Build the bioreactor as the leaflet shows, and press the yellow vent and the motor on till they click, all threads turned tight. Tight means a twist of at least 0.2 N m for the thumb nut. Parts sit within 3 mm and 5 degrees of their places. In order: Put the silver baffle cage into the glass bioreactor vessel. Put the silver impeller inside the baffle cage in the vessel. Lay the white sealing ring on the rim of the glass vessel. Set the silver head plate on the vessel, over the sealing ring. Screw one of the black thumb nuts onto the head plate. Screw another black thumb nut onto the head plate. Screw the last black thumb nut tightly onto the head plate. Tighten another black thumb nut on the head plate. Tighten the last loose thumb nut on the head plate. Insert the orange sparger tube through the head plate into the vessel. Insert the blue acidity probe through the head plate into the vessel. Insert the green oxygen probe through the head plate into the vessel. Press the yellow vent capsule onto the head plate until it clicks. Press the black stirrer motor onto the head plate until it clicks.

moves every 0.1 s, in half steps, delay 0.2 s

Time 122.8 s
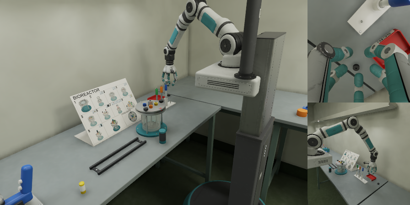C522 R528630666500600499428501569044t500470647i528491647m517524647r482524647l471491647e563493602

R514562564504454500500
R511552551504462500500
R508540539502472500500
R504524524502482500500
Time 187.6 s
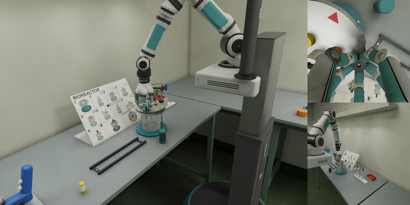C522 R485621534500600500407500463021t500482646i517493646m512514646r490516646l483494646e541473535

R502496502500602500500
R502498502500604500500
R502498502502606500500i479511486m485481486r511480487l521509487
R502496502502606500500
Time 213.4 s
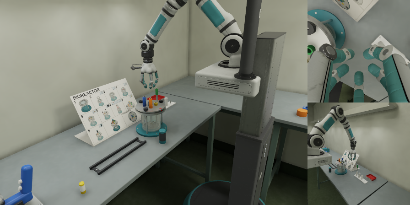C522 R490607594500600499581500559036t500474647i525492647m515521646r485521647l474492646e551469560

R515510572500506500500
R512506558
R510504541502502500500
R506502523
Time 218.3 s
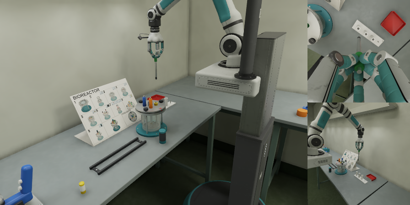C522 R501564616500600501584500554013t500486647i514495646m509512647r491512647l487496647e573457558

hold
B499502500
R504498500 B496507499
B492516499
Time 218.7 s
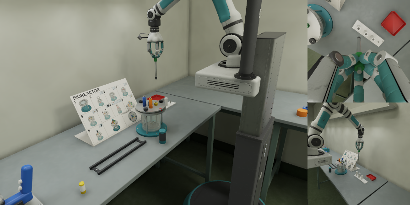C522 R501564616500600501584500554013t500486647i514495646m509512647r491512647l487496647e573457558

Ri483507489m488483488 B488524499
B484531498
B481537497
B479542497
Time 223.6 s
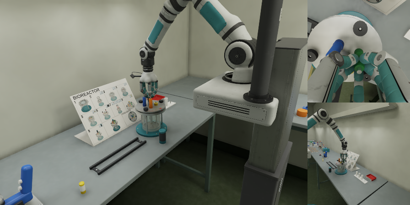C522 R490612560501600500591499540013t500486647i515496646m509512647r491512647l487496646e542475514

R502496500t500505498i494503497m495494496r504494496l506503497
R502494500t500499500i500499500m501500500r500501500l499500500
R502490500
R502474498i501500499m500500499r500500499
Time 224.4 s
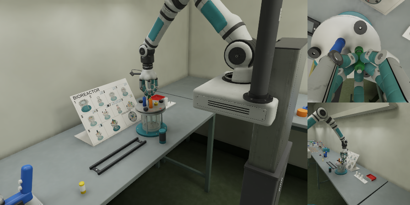C522 R489607560500600500591499540017t500484647i517495646m510514647r490514647l485495647e544472512

R444498396500494500500t500490500i510496500m504506497r494508500l490497500
R438520383498494500500i506498500m495493493
R434534377m481473491
R431538372496496502500m465450491
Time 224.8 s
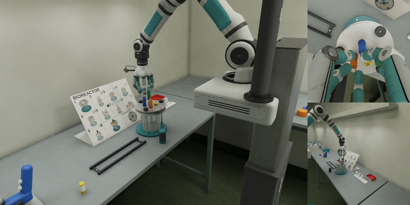C522 R481600546501600502590499543056t500475646i524493646m534548652r486519646l478493646e543468503

R431540370498494502500m463446491
R441540385498494502500m491487498
R445540394498496502500m501501504
R444538396498496502500m504506505
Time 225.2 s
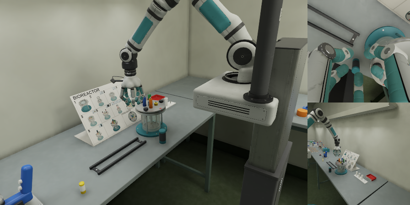C522 R467608520501600501589498546038t500472646i527492646m515521642r483523646l473492646e533472494

R444538396498496502500m503504503
R443538394500494502500
R443538392500494502500
R443536392498496502500
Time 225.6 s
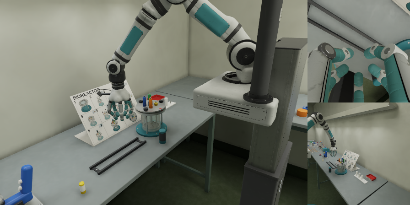C522 R454617497501600501587499549039t500472646i527492646m516522646r483523646l473492646e523480484

R445536394498496502500
R445536394500496502500
R445538394500496502500
R445538394498494502500
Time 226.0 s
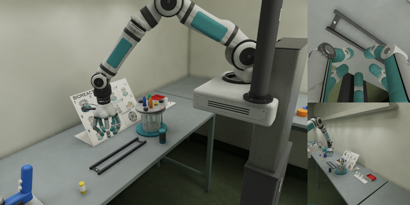C522 R441625473501600501585499552040t500472646i527492646m516522647r483523646l473492646e514491473

R444536396498494502500
R446534398
R449532404500496502500
R456528417
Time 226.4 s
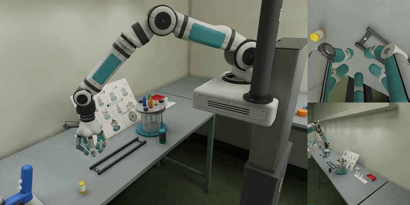C522 R428634450501600501583499555040t500472646i527492646m516522647r483523646l473492646e507506461

R465522432498496502500
R475516449
R482510462
R492504479
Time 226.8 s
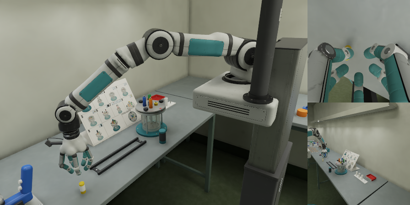C522 R418640432500600501582499557040t500472646i527492646m516522647r483523646l473492646e503525452

hold
hold
hold
R502498500
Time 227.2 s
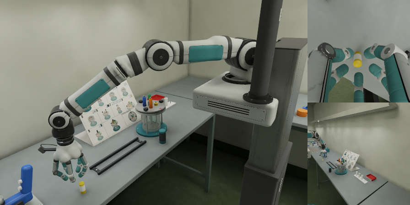C522 R415642426500600500582500558040t500472646i527492646m516522647r483523646l473492646e503532450

R504500500t500501500m499499500r501499500l501500500
R516510500
R530518497500498500500t500504499i495501498m496495498r504495498l506502498
R533522495t500501500i500500501m499499500r500499500l501500500
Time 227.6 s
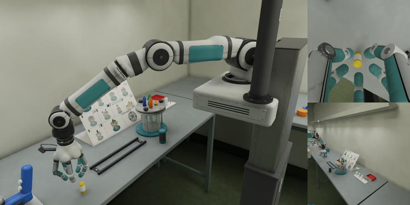C522 R415643426500600500582500558039t500472646i527492646m516522647r484522646l474492646e503531450

R528524497i500500501r500500501
R520526500t500504498i495502498m496495497r504495498l505502498
R512522501t500500501i499500501m500501501r500500501l500500501
R506520501t500501500i497501499m499498499r502498499l502501499
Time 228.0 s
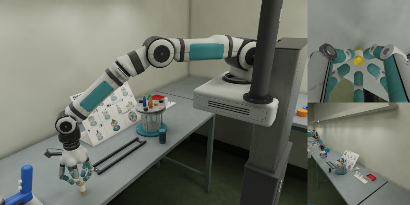C522 R421648425500600500581500559035t500474646i526492646m515520646r485520646l476492646e504529449

R504518500t500498501i501499501m502503501r498503501l497499501
R504510500m502502501l498499501
hold
Rm501501501
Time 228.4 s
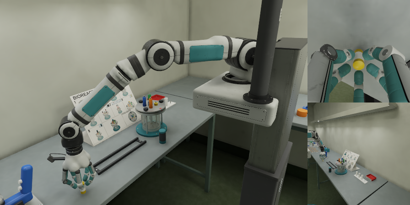C522 R422653425500600500581500559031t500475646i523493646m513519645r487519646l478493645e503532449

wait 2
R502498500
Rt500503500i498501500m498497500r502498500l503501500
Rt500504500i496502500m497496500r503496500l505501500
Rt500504500m497496500l505502500
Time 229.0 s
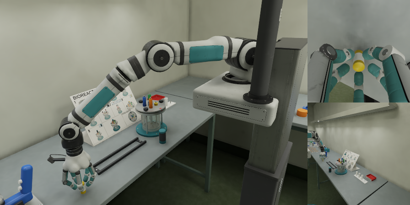C522 R422653425500600500581500559035t500475646i524492646m515521647r485521646l476492647e503533449

Rt500504500i496501500m497496500r503496500l505502500
Rt500504500i496501500m497496500r503496500l505502500
Rt500504500i496501500m497495500r503496500l505502500
Rt500504500i496501500m497495500r503496500l505502500
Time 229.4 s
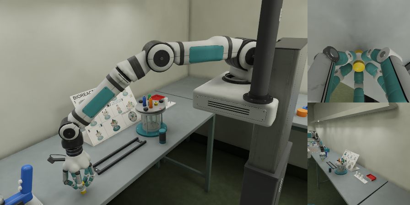C522 R422653425500600500581500559024t500480646i519494646m512516647r488517647l481494647e503533449

Rt500504500i496502500m496495499r503496500l506502499
Rt500501499i499501499m498498498r501498499l503501498
Rt500508495i488504493m491489491r507490492l513504492
Rt500515490i478507485m485480483r513481484l523507484
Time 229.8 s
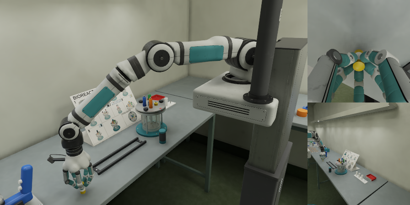C522 R422653425500600500581500559018t500483647i517495647m510513648r490514648l484495648e503533449

Rt500520487i473509480m482476478r517477479l529510478
R504488502t500519488m482477480r516478481l528510479
R506472505i474508481
R514456518500502500500r515478482
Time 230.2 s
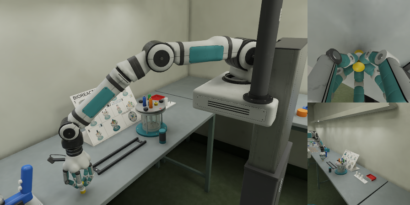C522 R422653425500600500581500559014t500484645i515496645m509512646r492512645l486495646e503533449

R528448541500504500500m483477480
R542446565500508500500
R550450580500510500500
R555454588502510500500
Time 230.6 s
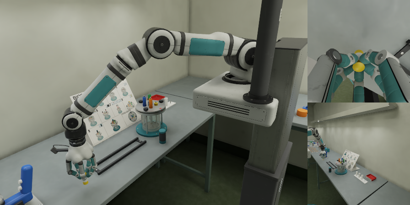C522 R425645432500600500582500557014t500484645i515496645m509512646r492512645l486495646e504522451

R555456588502510500500
R556454586500510500500
R555454588500510498500
R557454588500510498500
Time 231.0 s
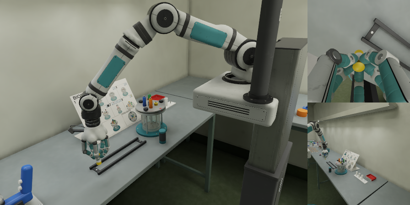C522 R437635450499600500587501550014t500484645i515496645m509512646r492512645l486495646e509502460

R557456588500510498500i474507481r514478482l527511479
R555456588502510500500
R555456588502510500500
R555454588500510498500
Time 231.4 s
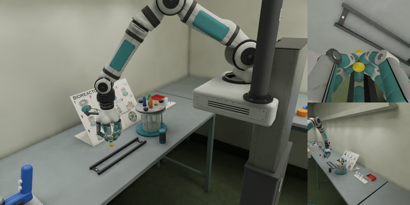C522 R449626469500600500590500543014t500484645i515495645m509512646r492512645l486495646e516488470

R555454588500512498500
R555456588502510500500
R557456588502510500500
R557454586500510498500
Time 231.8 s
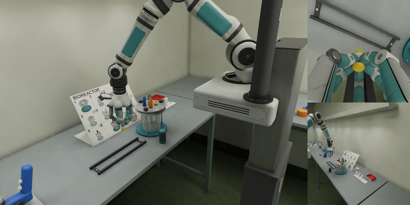C522 R460616489500600500593500536014t500484645i515495645m509512646r492512645l486495646e525477480

R556454586500510498500
R553456588500510500500
R555456588500510500500i474506481
R557456588502510498500
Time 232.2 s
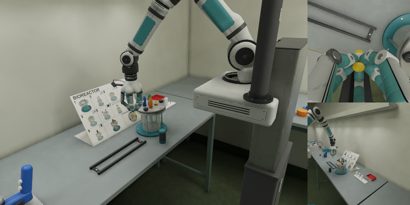C522 R472607508500600500596500529014t500484645i515495645m509512646r492512645l486495646e536468487

R555454588502512498500
R555458588500512500500
R557462590500510500500
R557474590502510498500
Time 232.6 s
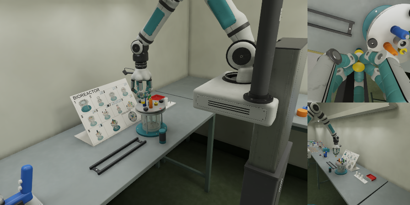C522 R483597527500600500598500521014t500484645i515495645m509512646r492512645l486495646e547463493

R555492588502510498500
R549516575500508500500
R536538556500506500500
R525546535502504500500
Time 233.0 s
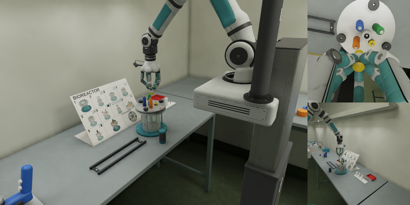C522 R496595548500600500599500513014t500484645i515495645m509512646r492512645l486495646e554462501

R512542515
R506528505
hold
hold
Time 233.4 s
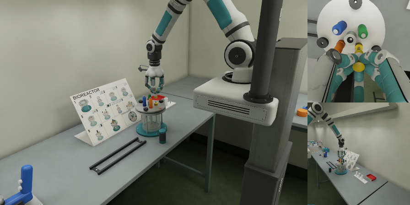C522 R499603553500600500599500511014t500484645i515495645m509512646r492512645l486495646e551465506

hold
Rt500519488i474506482m483477481r513477483l527512479
R502502500t500526482i466509472m478470471r518471473l535514469
R502508500496502502500t500527480i464509469m477469468r520469470l537515466
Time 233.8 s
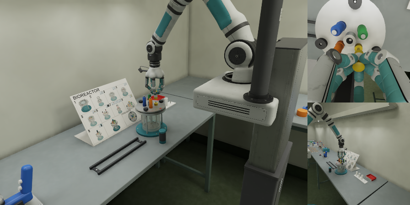C522 R499604553500600501599500511014t500484645i515495645m509512646r492512645l486495646e551466507

R504512500m477469467r520469469l537515465
R504516500i464509469
R504518498
R502516498
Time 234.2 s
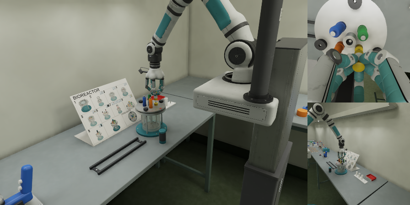C522 R499607553499600499599501510013t500485645i514495645m509511646r492512645l486496646e550467508

R502512500
R502510500
R502510500
R502508500
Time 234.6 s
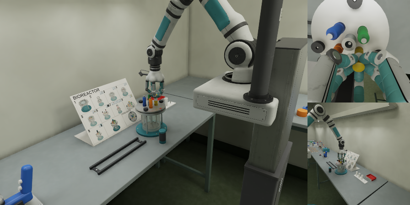C522 R499610553499600499599501510013t500485645i514495645m509511646r492512645l486496646e548468509

R504510498
R504514498
R504518498
R504522498i464511469m476468466r522469468l537512466
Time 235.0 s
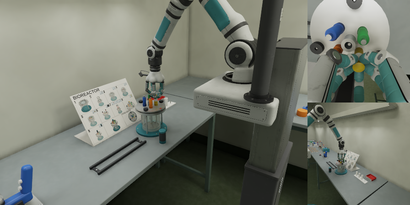C522 R499610553499600499599501510013t500485645i514495645m509511646r492512645l486496646e548469510

R504524498
R502528500
R502530500
hold
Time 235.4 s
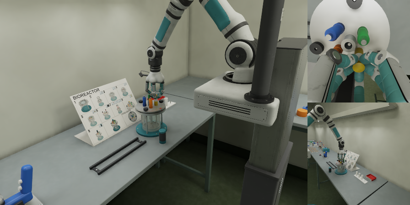C522 R499611553499600499599501510013t500485645i514496645m509511646r492512645l486495645e547469510

hold
R502522500t500524483i467510473m478470470r520471472l534511471
R504516500t500522485i469510476m479472473r518473475l533511474
R502510500t500521486i470509477m480473475r517474477l531510476
R502506500t500520487i471509478m481474476r517475478l530510477
